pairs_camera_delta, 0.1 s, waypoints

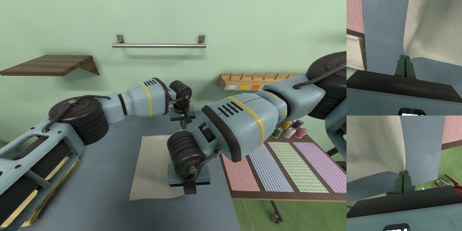R 57 237 387, 15 76 64, 99 -12 -9, 2. L 54 56 585, 14 70 70, -99 11 9, 2. Base. Head 0 43. Camera 533, 0 -73 -68

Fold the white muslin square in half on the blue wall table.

R: position x=-1 y=+1 z=+0 grip=-2 | L: position x=+0 y=+0 z=+0 rotation rx=-0.2 ry=-0.3 rz=+0.8 grip=+2 | base forward=+0 left=+13 turn_left=+0.0 | head pan=+0.7 tilt=+0.3
